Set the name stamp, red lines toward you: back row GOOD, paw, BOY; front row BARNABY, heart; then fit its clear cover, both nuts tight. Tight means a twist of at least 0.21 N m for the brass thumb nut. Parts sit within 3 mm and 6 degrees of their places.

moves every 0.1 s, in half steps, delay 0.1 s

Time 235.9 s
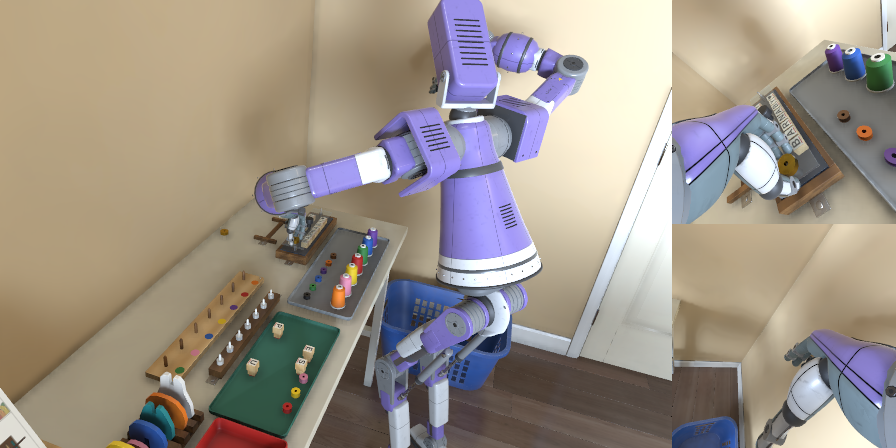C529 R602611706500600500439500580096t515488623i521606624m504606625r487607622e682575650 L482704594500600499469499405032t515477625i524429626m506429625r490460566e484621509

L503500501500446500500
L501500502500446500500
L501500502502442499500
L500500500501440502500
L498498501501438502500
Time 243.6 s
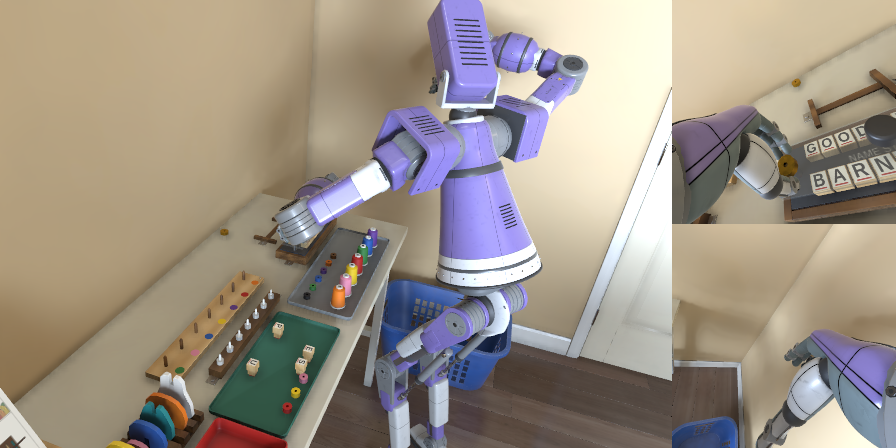C529 R602611706500600500439500580096t515488623i521606624m504606625r487607622e682575650 L482704594500600500600500495032t515477625i523429626m507430625r490460566e489647520

hold
L500500500500504500500t500497499i500504499m500502500
L500500500500508500500t500494499i500507499m500505500
L500500500500512500500t500495500i500506500
L500500500500516500500i500504500m500505500
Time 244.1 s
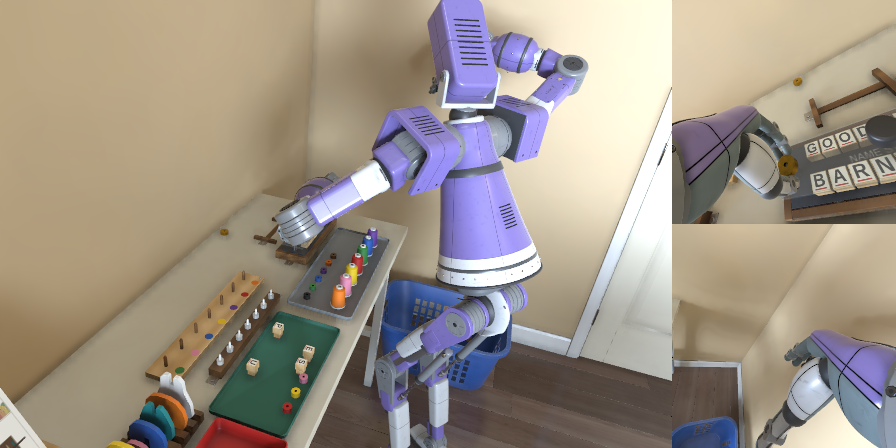C529 R602611706500600500439500580096t515488623i521606624m504606625r487607622e682575650 L482704594500600500600500494027t516474624i523433625m507432625r490460566e489647520

L500500500500526500500t500502500i500499500m500505500
L500502500500538500500t500497499i500502499m500501499
L500502500500570500500t500489497i499506498m499503498r500500498
L501500502499600498500t501486497i499507499m499505498r500500497
L500500500501616497500i499507499m500506498
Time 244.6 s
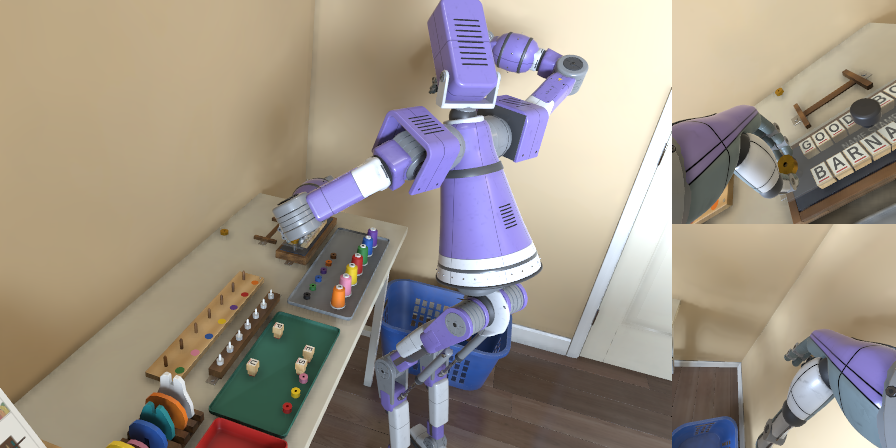C529 R602611706500600500439500580096t515488623i521606624m504606625r487607622e682575650 L482705594500600499593500463022t516472624i523436625m506436625r490460565e487639513

L500500500501614497500t500486496i499508498m500507497r500500497
L500500500502594499500t501484495i499508497m500507497r500500497
L500500500502574499500i499509497m500508497
L499500498502560499500t501484495r500500497
L500498500502556499500t500486496i499508498m500507498
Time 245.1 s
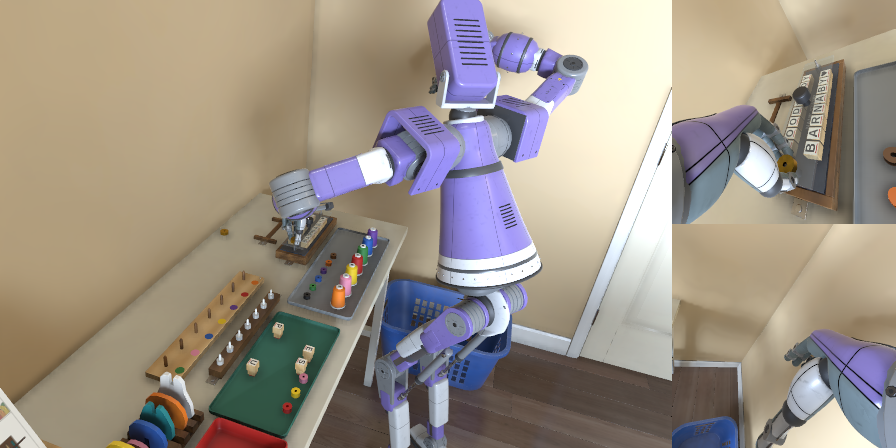C529 R602611706500600500439500580096t515488623i521606624m504606625r487607622e682575650 L482705594500600499530499405020t516471624i524436625m506436624r490460561e486622505

L500500500500556500500t500488497i499507498m500506498r500499497
L500500500500556500500t500490497i499506498m500505498
L500500500500556500500r500499498
L500500500500556500500t500488497i499507498r500499499e492512519
L500500500500572500500
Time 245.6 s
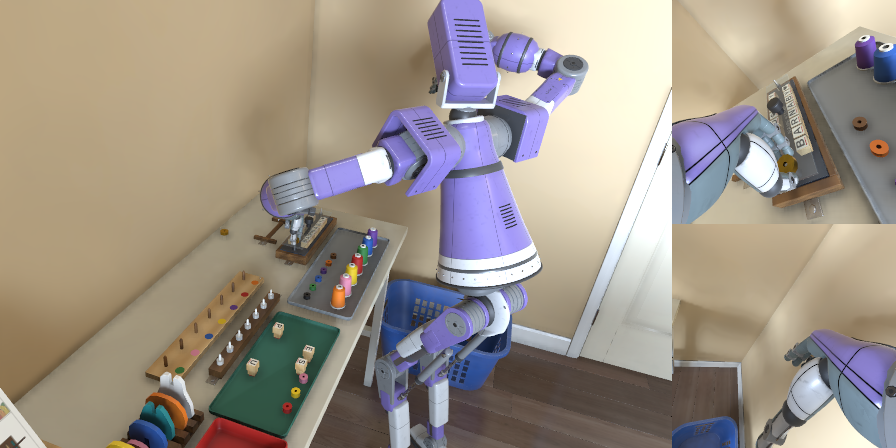C529 R602611706500600500439500580096t515488623i521606624m504606625r487607622e682575650 L482705594500600500481499402020t516471624i524436625m506436625r490458557e485622507

L500500500500590500500t500489497i499506498r500499499
L500500500500604500500t500488497i498508498m500506498
L501500502500614500500t500486496m500507498
L501500502500618500500t500484495i498509497m500508497e485546593
L500500500500620500500i499509497
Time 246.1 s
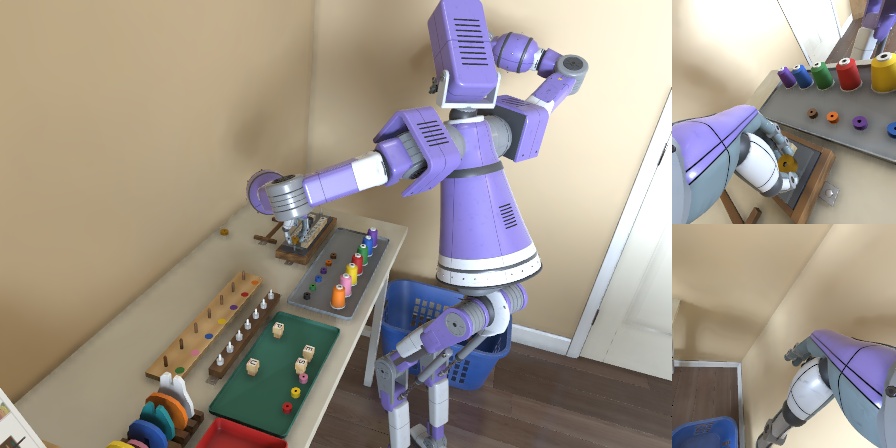C529 R602611706500600500439500580096t515488623i521606624m504606625r487607622e682575650 L482705594500600500416500446020t516471624i523436625m506436625r490457556e482632519

L500500500498608501500
L500500500498586501500e493510570
L500498500498554501500
L500498500498526501500
Lt500489497i499506498m500504498
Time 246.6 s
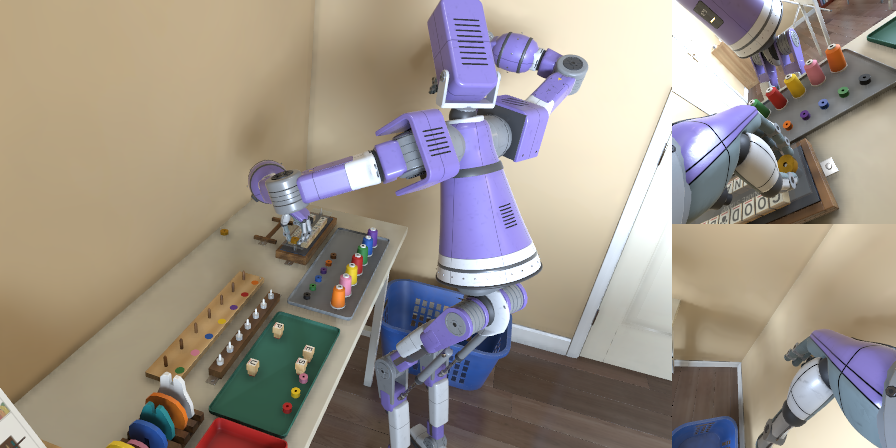C529 R602611706500600500439500580096t515488623i521606624m504606625r487607622e682575650 L482705594501600501403501525020t515471624i524437625m506436625r490457556e480637538

hold
hold
L500500500498496501500t500494498i499504499m500503499
L500500500500492500500t500499500i500501500m500501500
L500500500500480500500t500501500i500499500m500499500
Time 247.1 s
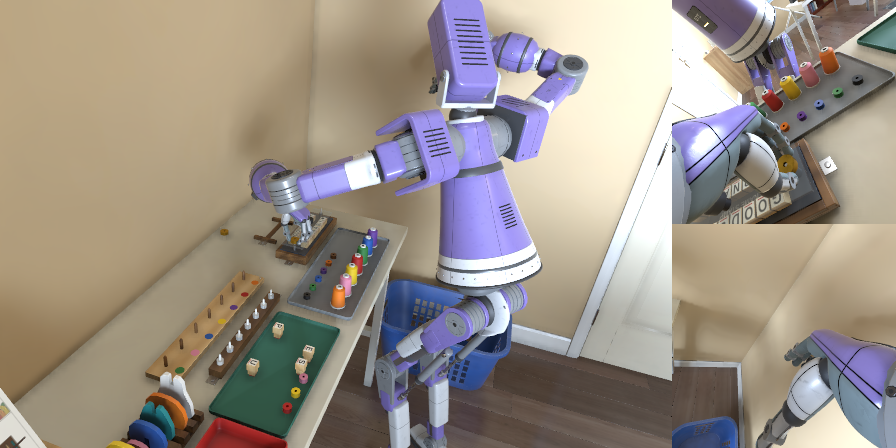C529 R602611706500600500439500580096t515488623i521606624m504606625r487607622e682575650 L482705594500600499404500527021t515472624i524436625m506436625r490457556e480637539

L500500500501462502500t500501500i500498500m500498500
L500500500501428502500t500502500i500498500m500498500
L502500499500398500500t500503500i500498500m500497500
L499500498500382500500t501503500i500497500e509462406
L499500498502380499500t500502500m500498500r500501502
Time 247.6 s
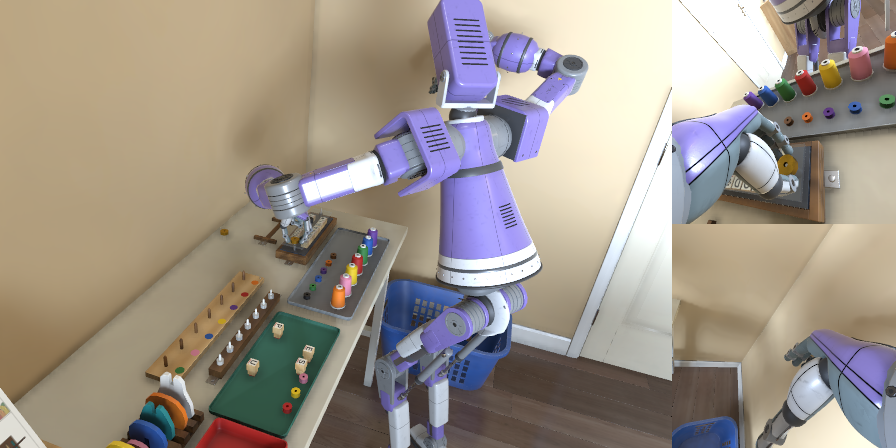C529 R602611706500600500439500580096t515488623i521606624m504606625r487607622e682575650 L482705595499600499405499470027t515475624i524433625m506432625r490457556e481635528

L499500498502386499500m500498500r500501505
L502500499502396499500i500499500r500503506
L500500500501410502500r500502506
L500500500503428501500r500501505
L500498500503440501500i500499500r500500504
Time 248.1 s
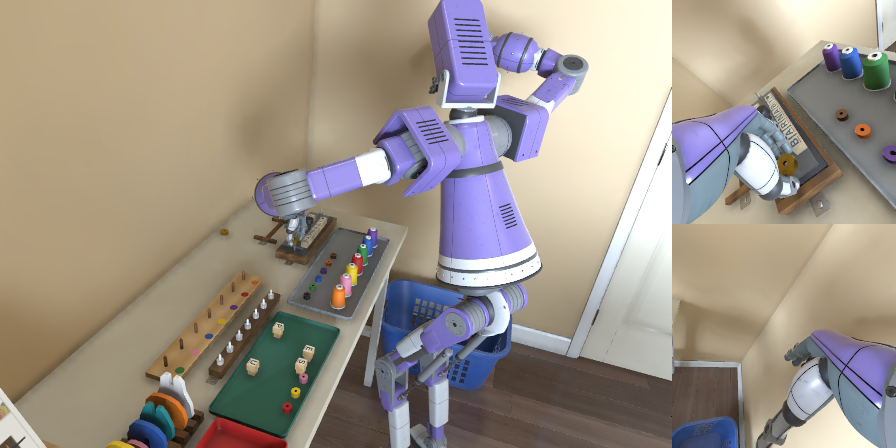C529 R602611706500600500439500580096t515488623i521606624m504606625r487607622e682575650 L482705594499600499467499406031t515477624i524430625m507430625r490460563e484624509

L502500499502444499500
L503500501500446500500
L503500501500446500500
L501500502500444500500
L498500501502444499500
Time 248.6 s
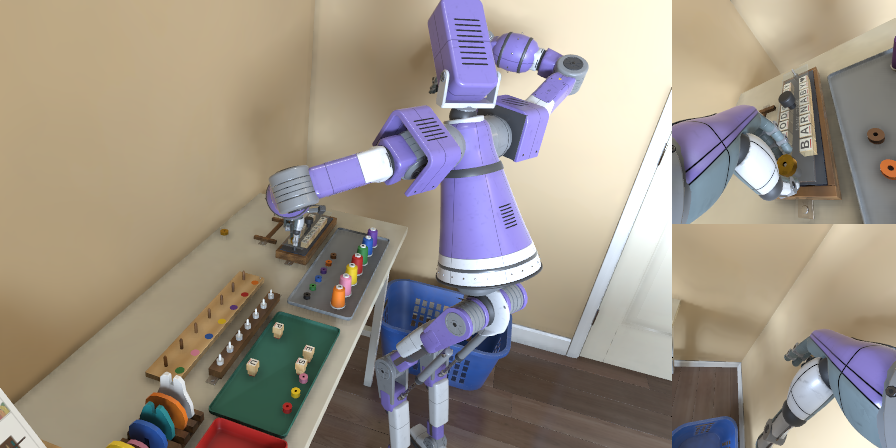C529 R602611706500600500439500580096t515488623i521606624m504606625r487607622e682575650 L483705594500600499515499401032t515477624i524430625m507430625r490460566e486620505

L498500501500440500500e507528496
L498500501500420500500
L500500500501396502500
L497498502501384502500
L498500501501380502500e516616562
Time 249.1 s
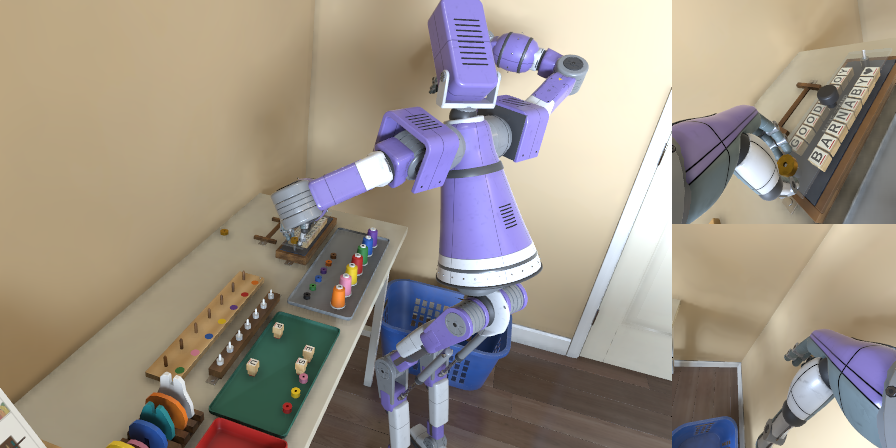C529 R602611706500600500439500580096t515488623i521606624m504606625r487607622e682575650 L482704594500600500577500436032t515477624i524430625m506430625r490460566e487630507

L500500500498402501500
L503500501498430501500e511564557
L503500501498460501500
hold
hold
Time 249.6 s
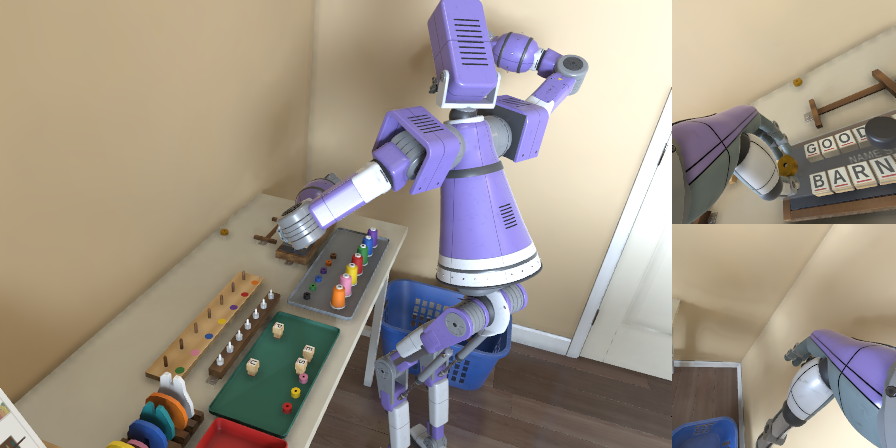C529 R602611706500600500439500580096t515488623i521606624m504606625r487607622e682575650 L482704594499600501600501497032t515477624i524430625m506430625r490460566e490650519

hold
L500500500499504498500t500496500i500504500m500504500
L500500500499508498500
L500500500500512500500t500496500i500504500m500504500
L500502500500516500500t500496500i500504500m500505500
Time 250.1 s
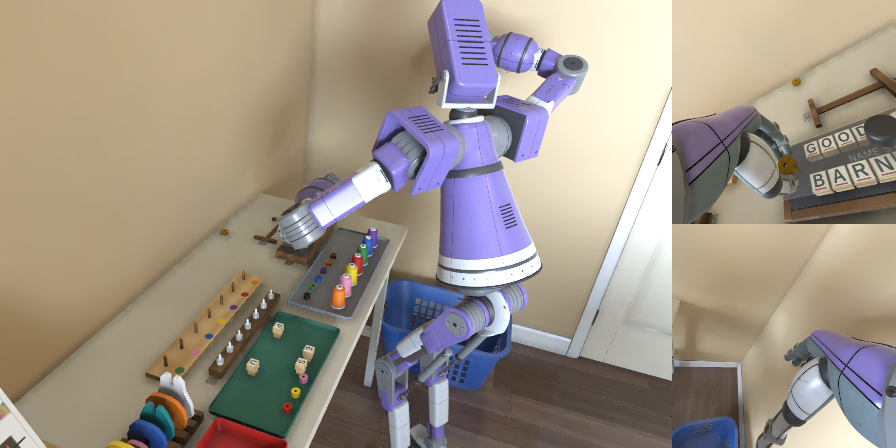C529 R602611706500600500439500580096t515488623i521606624m504606625r487607622e682575650 L482704594500600500600500493025t515474624i524433625m506433625r490460566e490649519

L500500500500524500500t500501500i500504500
L500500500500538500500i500505500m500499500
L500502500500570500500t500498500i499500500m500501500
L500502500500600500500t500491498i499503499m500504498r500500499
L501500497499616498500t501484496i499505498m499508497r500500497
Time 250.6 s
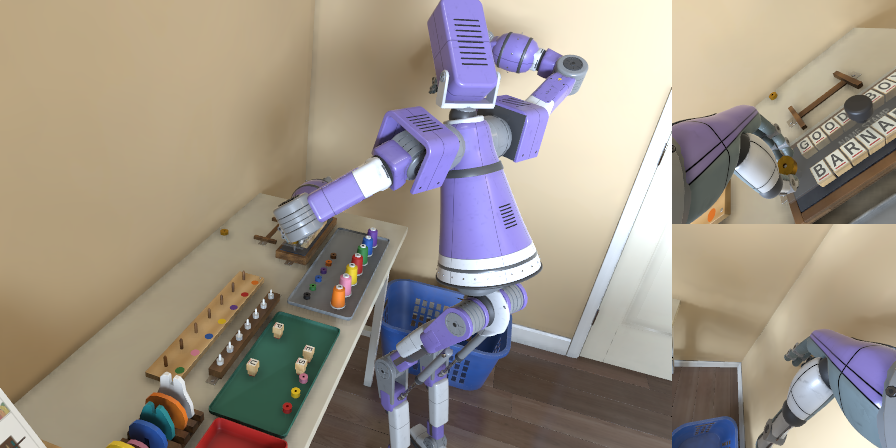C529 R602611706500600500439500580096t515488623i521606624m504606625r487607622e682575650 L482705595500600499589500453023t516474624i524436626m506435625r490460566e489641513

L501500497501614497500t500481494i499509497m499509496
L499500498501596497500r500500497
L497498499502574499500t499483495m500509497r500500497
L497498499502560499500
L497498499502558499500r500500497
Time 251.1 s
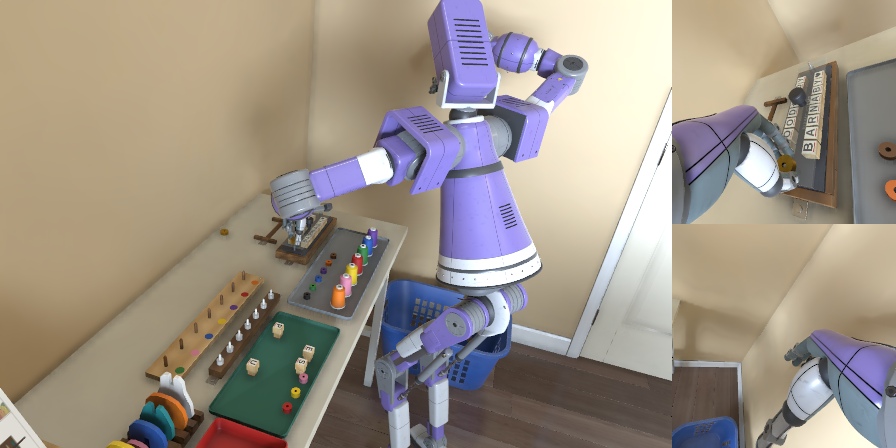C529 R602611706500600500439500580096t515488623i521606624m504606625r487607622e682575650 L483705594500600499525499403019t517471624i524437625m506436625r490460561e487622505

L497500499500556500500
L496500500500554500500t498484495m500510496r500499497
L498498501500556500500
L498498501500558500500
L498500501500572500500t497483495r500499499e489526532
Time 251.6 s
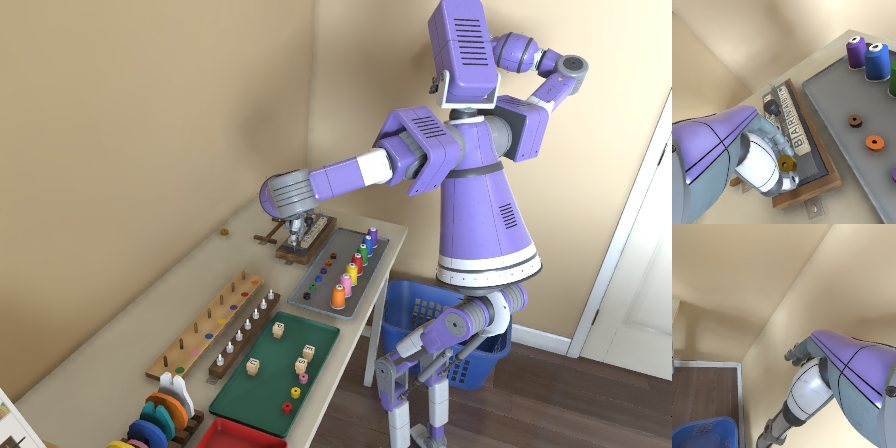C529 R602611706500600500439500580096t515488623i521606624m504606625r487607622e682575650 L482705594499600499475499403019t517471624i524437625m506436625r490459557e486623507

L498500501499590498500
L498498501499608498500
L499500503499616498500r500499499
L499500503499620498500
L501498502499618498500
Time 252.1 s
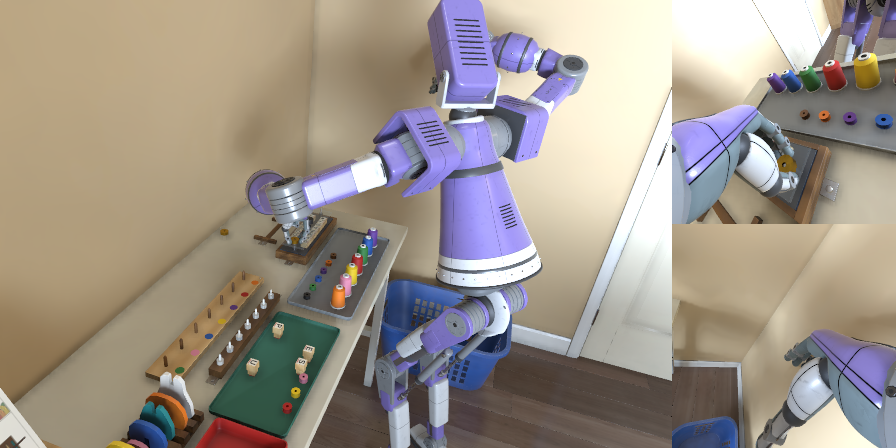C529 R602611706500600500439500580096t515488623i521606624m504606625r487607622e682575650 L482705594499600500409499458020t516471624i524437625m506436625r490458556e483633520

L502498503499604498500e491518590
L502498503497582499500
L499498503498554501500
L501498502500526500500
hold
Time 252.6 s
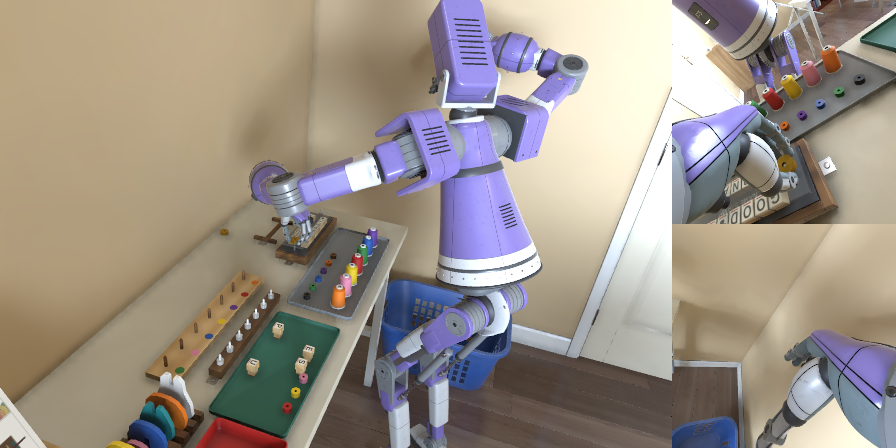C529 R602611706500600500439500580096t515488623i521606624m504606625r487607622e682575650 L482705594500600500404500528019t515471624i524437625m506436625r490457556e481639538

Lt497486496i499506498m500508497
Lt497489497i499505499m500507498r500499500
L502498503500498500500t499494499i499502500m500504499
L502498503500496500500t501500500i500501500m500501500r500501500
L501500502500486500500t501501500i500500499m500499500r500501500
L501500502500474500500i500499499m500498499
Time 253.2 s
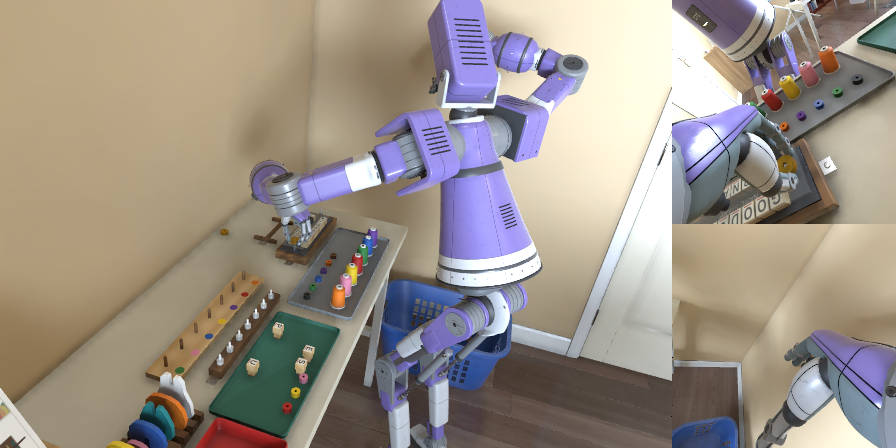C529 R602611706500600500439500580096t515488623i521606624m504606625r487607622e682575650 L482705594500600500404500528022t515473625i524436625m506435626r490457556e481639538

L500500500500446500500t500501500i500498500
L500500500500412500500t500502500i500498500m500497500e502480433
L499500498500390500500t500504499i500496500m500496500
L499500498500382500500t500503499i500497500
L499500498500382500500t500501500r500501503
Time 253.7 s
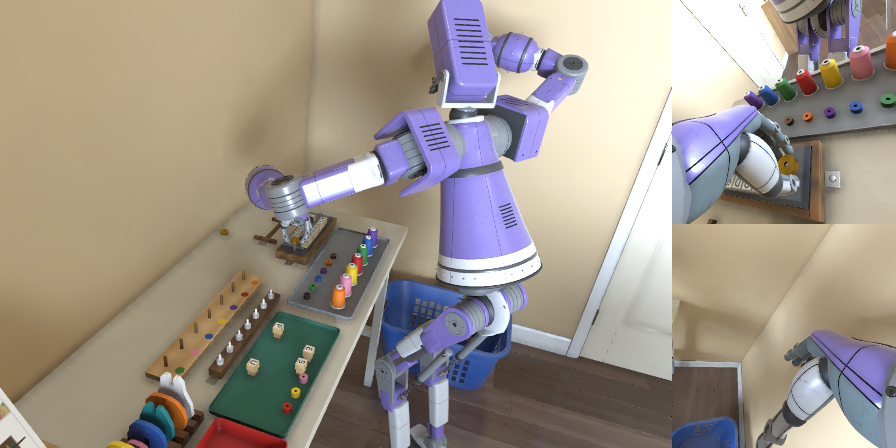C529 R602611706500600500439500580096t515488623i521606624m504606625r487607622e682575650 L482705595499600500405499470028t516476624i525433625m506432625r490458556e481635526

L499500498502384499500i499499500r500501505
L499500498502396499500i499499500r500501505
L502500499502418499500t499500500r500501505
L502500499503436501500i500499500r500501504
L502500499501444502500r500501504
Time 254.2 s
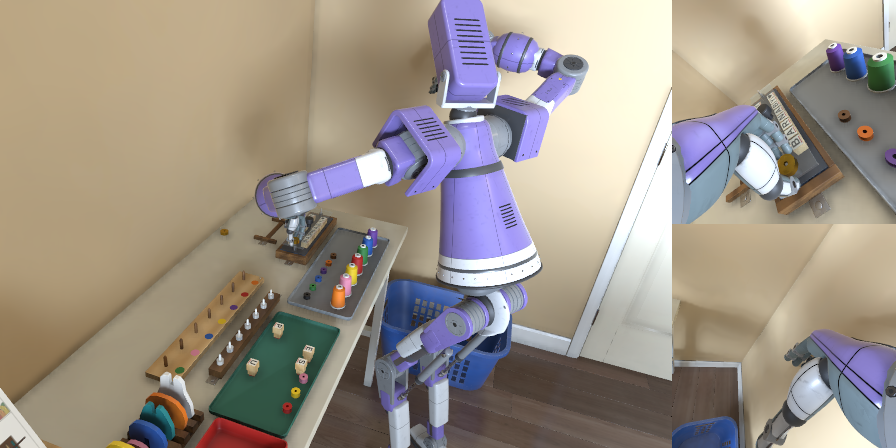C529 R602611706500600500439500580096t515488623i521606624m504606625r487607622e682575650 L482705594500600499469499405031t516477624i524431625m506430625r490459562e485624508

L502500499500446500500
L503500501500444500500
L500500500500442500500
L498500501500444500500
L498500501502444499500e507524496
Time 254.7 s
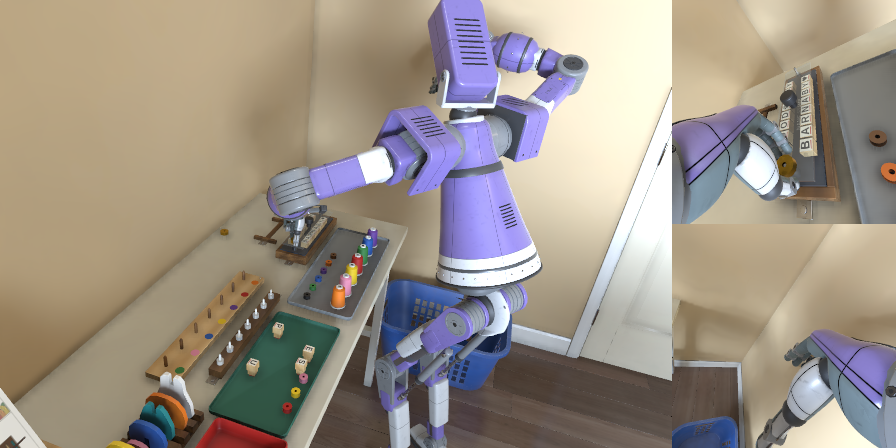C529 R602611706500600500439500580096t515488623i521606624m504606625r487607622e682575650 L483705594500600499519499402032t515477624i524430625m506430625r490460565e486621505

L498500501501426502500
L500502500501398502500
L497500502501382502500r500500501
L498500501500378500500
L500498500498396501500e524608567
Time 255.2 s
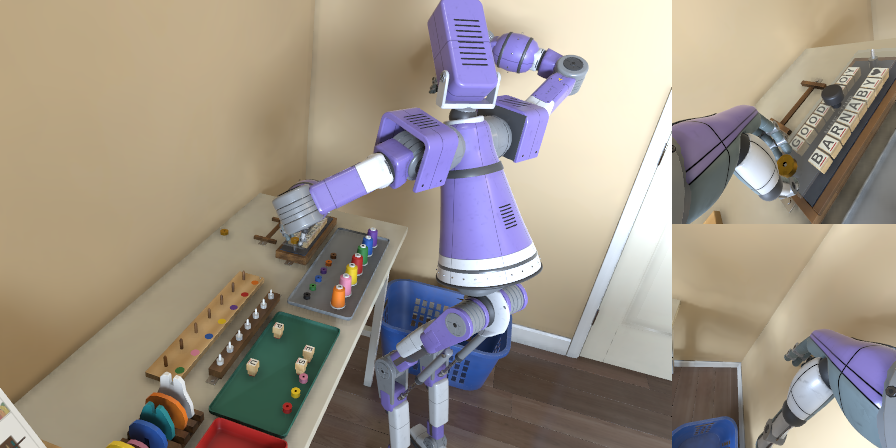C529 R602611706500600500439500580096t515488623i521606624m504606625r487607622e682575650 L482705594500600500581500441032t514477624i524430625m506430625r490460566e489635508

L503500501498422501500e515574563
L501500502498454501500
hold
hold
hold
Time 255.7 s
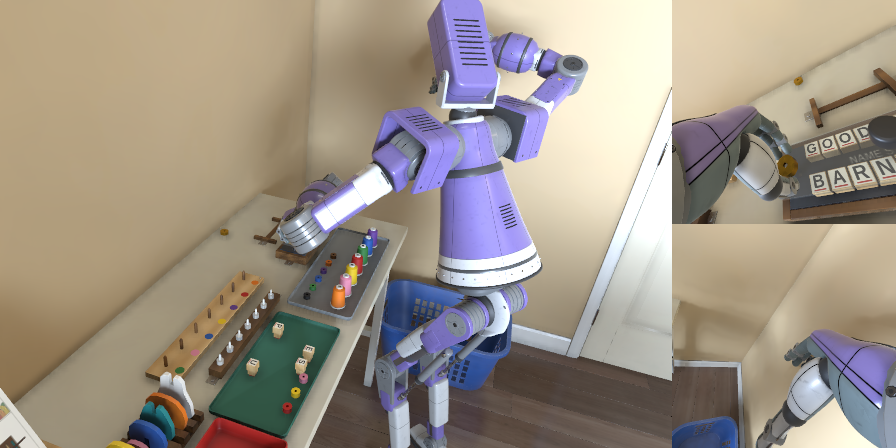C529 R602611706500600500439500580096t515488623i521606624m504606625r487607622e682575650 L482705594500600500600500497032t514477624i524430625m506430625r490460566e492652519

L501500502500504500500
L501500502500508500500t501495500i500504500m500504500
L500500500500512500500
L499500498500516500500m500504500
L499500498500524500500t500499500i500504500m500504500
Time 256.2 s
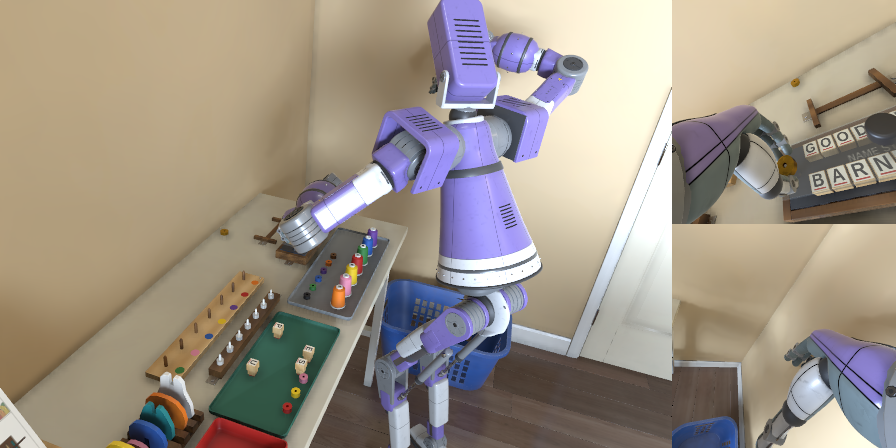C529 R602611706500600500439500580096t515488623i521606624m504606625r487607622e682575650 L482705595500600500600500493028t515475624i524432625m506432625r490460566e492651518

L500500500500538500500t500501500m500504500
L500500500500566500500i500504500m500504500
L500502500499594498500t500496499i499500500m500501500
L502500499499608498500t500488497i499502499m500502499r500499498
L502500499501608497500t501482495i499506498m500506497r500500497
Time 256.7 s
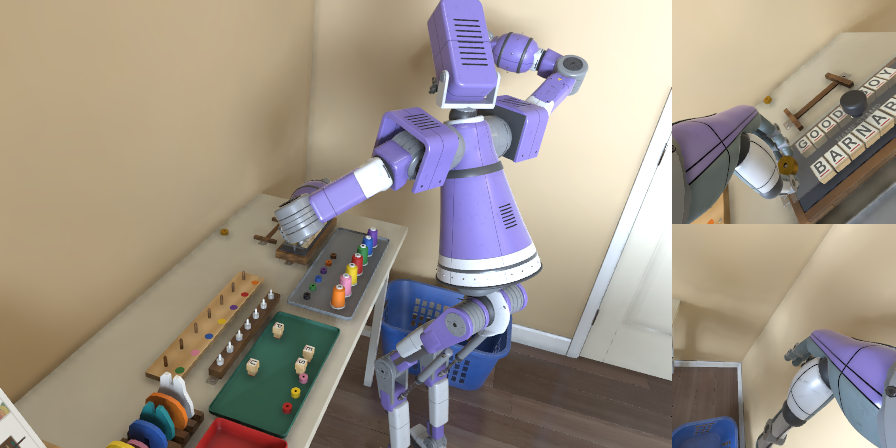C529 R602611706500600500439500580096t515488623i521606624m504606625r487607622e682575650 L482705595500600499585500447023t516475624i524436625m506437625r490460566e489638509

L502500499502594499500t500482495i499508497m500508496r500500497
L500500500502576499500i499509497r500500497
L500500500502566499500r500500497
L500500500500562500500m500508497r500500497
L498498501500558500500i499508498r500500497
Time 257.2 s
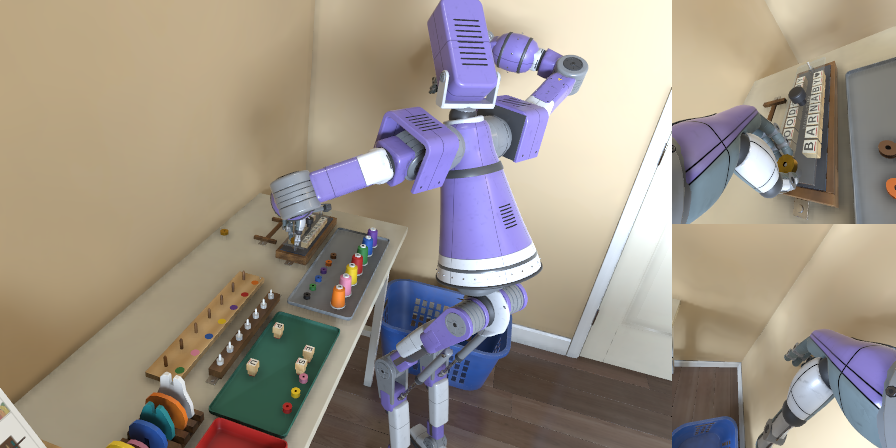C529 R602611706500600500439500580096t515488623i521606624m504606625r487607622e682575650 L482705594500600499522499403020t516471624i524436625m506437624r490460562e487622504

L498498501500558500500
L500500500500558500500r500499497
L500500500500568500500e493520523
L502500499499582498500
L503498501501584497500t497484495i499510497r500499499
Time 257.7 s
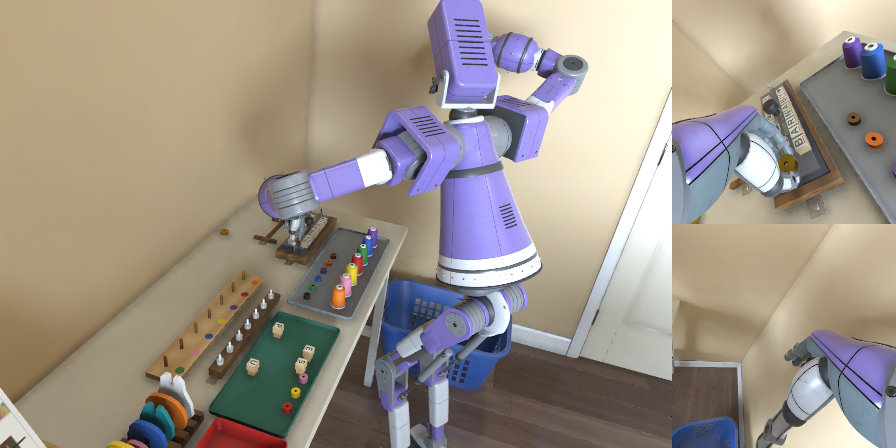C529 R602611706500600500439500580096t515488623i521606624m504606625r487607622e682575650 L482705594499600499470499405020t518471624i524436625m506437625r490459557e485624508

L503498501502566499500
L503498501500548500500
L501498502500538500500i498509497r500499499
L500498500500536500500
L500498500500536500500
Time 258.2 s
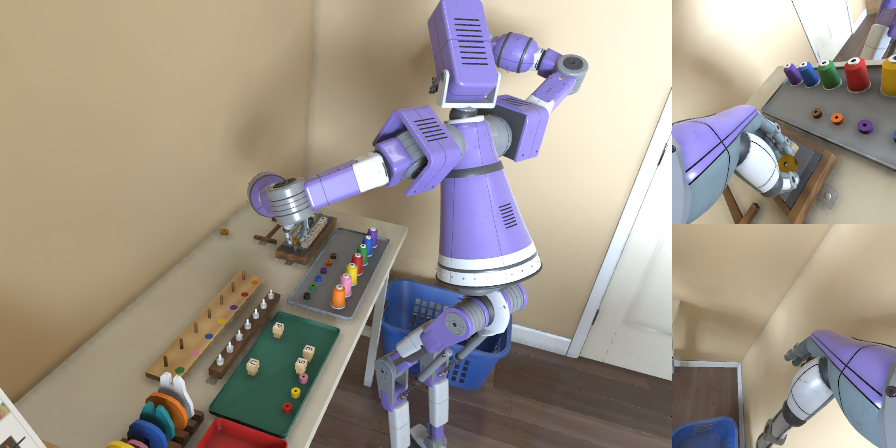C529 R602611706500600500439500580096t515488623i521606624m504606625r487607622e682575650 L482705594500600500425500434020t517471624i524436625m506437625r490458556e484633516

L500498500500546500500
L500500500500572500500
L500500500498586501500t496484495e489524572
L500500500500488500500
hold
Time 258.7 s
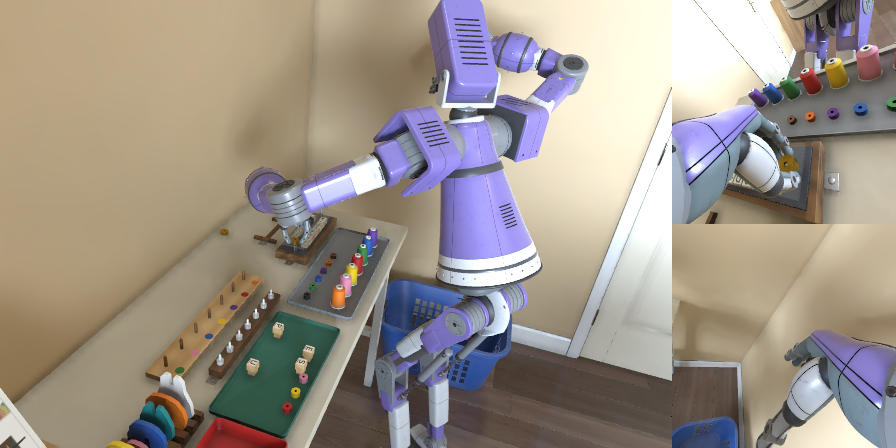C529 R602611706500600500439500580096t515488623i521606624m504606625r487607622e682575650 L482705594500600500402500481020t518472624i523436625m506437625r490457556e482639528

hold
Lt503484496i499508498
hold
Lt503487497i499506499m500507498
L500500500500496500500t501495499i499503499m500502499
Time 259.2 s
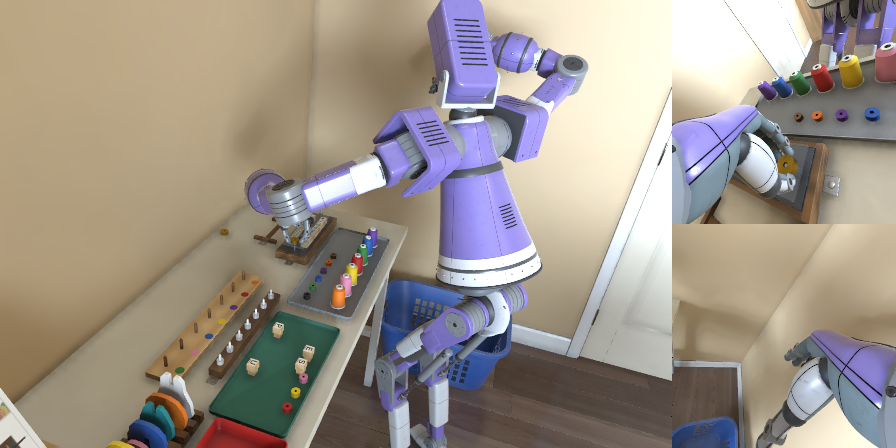C529 R602611706500600500439500580096t515488623i521606624m504606625r487607622e682575650 L482705594500600500408501461020t512471624i524436625m506436625r490457556e483637523

L500500500498492501500t499500500i499500500m500499500
L500500500498480501500t499501500i500499500m500499500
L500500500500468500500t500501500i500498500m500498500
L500500500500450500500t500502500i500498500m500498500
L500498500500434500500t500503500i500497500m500497500
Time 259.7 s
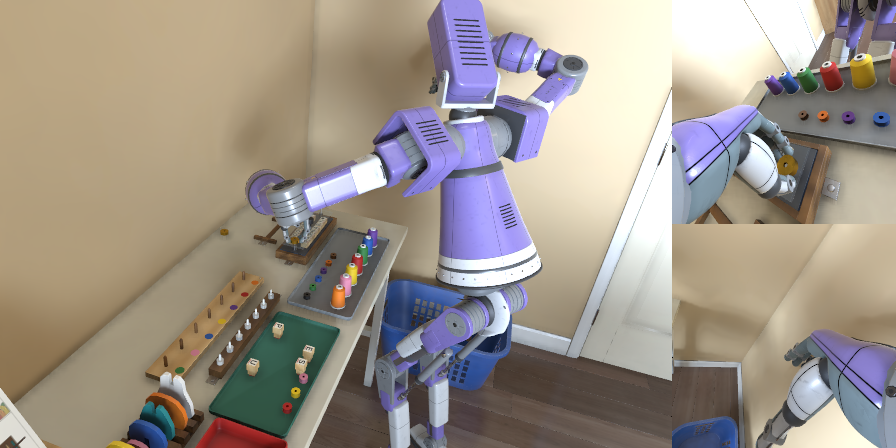C529 R602611706500600500439500580096t515488623i521606624m504606625r487607622e682575650 L482705595500600500414500449024t511474624i524435625m506434625r490457556e483635520

L500498500500426500500
L500498500501424502500t501502500i500498500m500497500r500501503
L500500500501430502500t503501500i500498500r500501505
L500498500500442500500r500501506
L500498500502464499500t502500500r500501506
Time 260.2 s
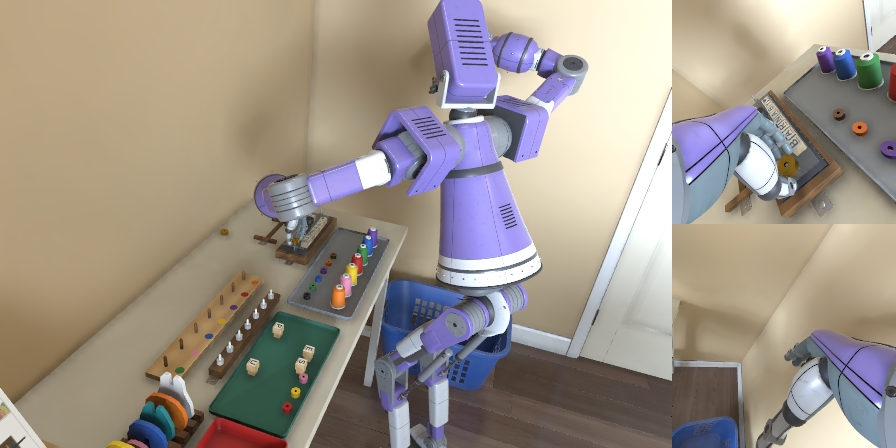C529 R602611706500600500439500580096t515488623i521606624m504606625r487607622e682575650 L482705594499600499460499408031t512477624i524431625m506430625r490458558e485626509

Lt501500500i500499500r500501505
hold
Lr500501502
Lt501498500i500502500m500502500
Lt501496500i500505500m500505500
hold
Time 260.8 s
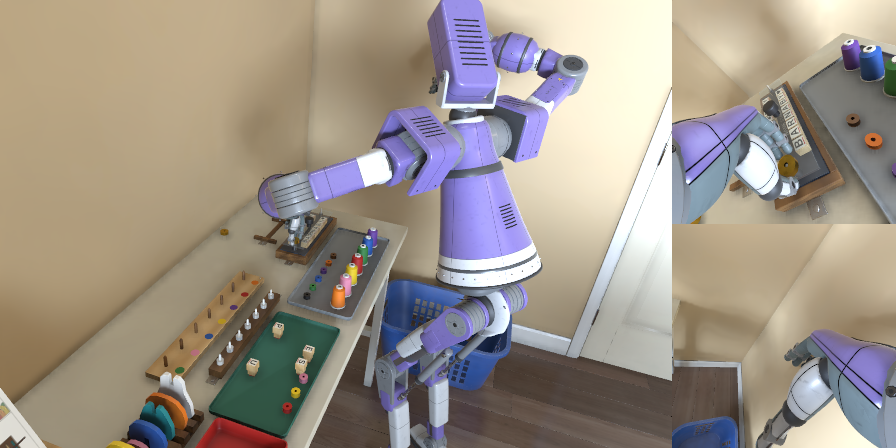C529 R602611706500600500439500580096t515488623i521606624m504606625r487607622e682575650 L482704594500600500475500403031t514476624i524430625m506430625r490460566e486623507

Lt500496500i500505500m500505500
Li500505500m500505500
L500500500500502500500t500502500i499500500m500505500
Lt501490497i499505498m500504498r500500499
Lt502477492i498511496m499509495r500500497
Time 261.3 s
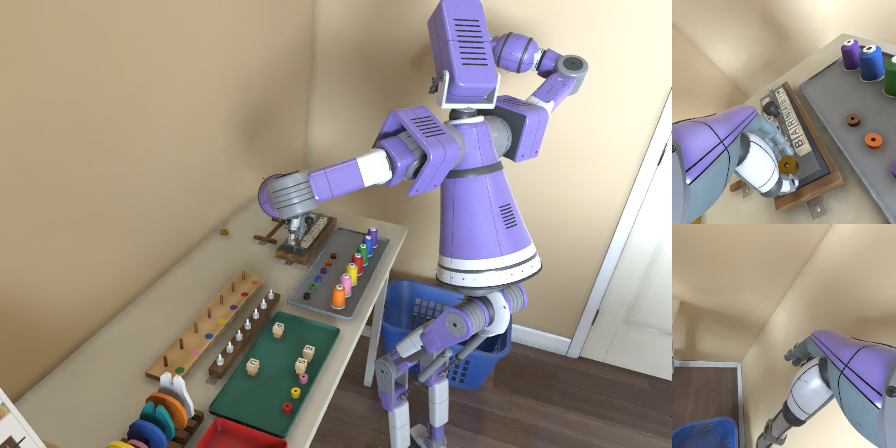C529 R602611706500600500439500580096t515488623i521606624m504606625r487607622e682575650 L482704595500600500475500403023t515474624i524435626m506436626r490460566e486624507

Lt503471490i498514496m499512494
L500500500500504500500i498513496r500500497
L501498502500506500500t504473490i498514495m500513494r500500497
L501500502500510500500t504470488i498516494m500515493
L500500500500516500500t504469487r500500497
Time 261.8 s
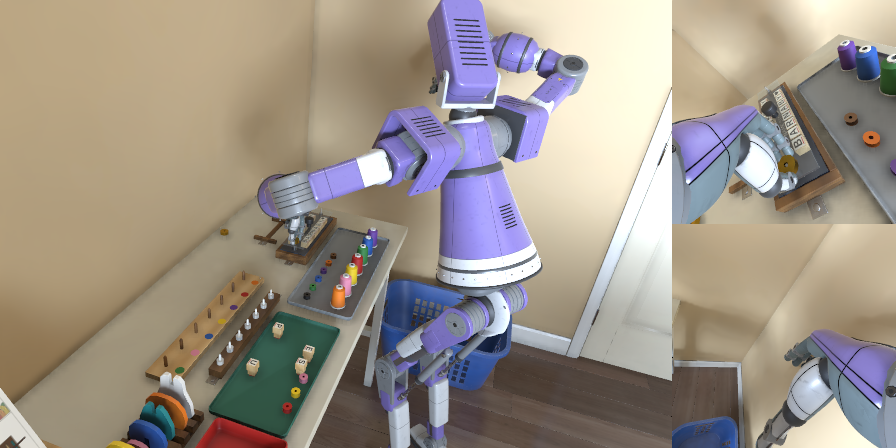C529 R602611706500600500439500580096t515488623i521606624m504606625r487607622e682575650 L482704594500600500472500404019t515471624i524436625m506437625r490460562e485624507

L501498502500522500500
L503498501500526500500r500499497
L500498500500526500500
L500500500500528500500
L502500499500528500500t499469487m499513494r500499499
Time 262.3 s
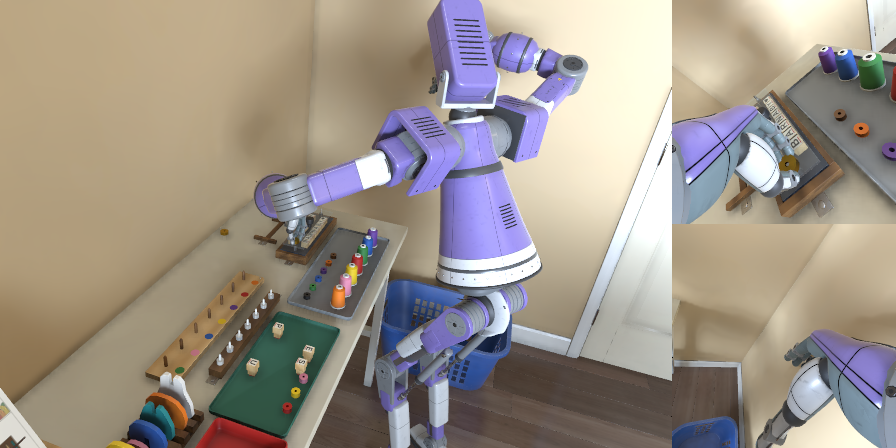C529 R602611706500600500439500580096t515488623i521606624m504606625r487607622e682575650 L482704595500600500455500411018t519471624i525437625m507438624r490459558e485627509

L502500499500528500500
L502498499500522500500
L502498499500514500500t496470487r499499499
L502500499500510500500
L502500499499510498500
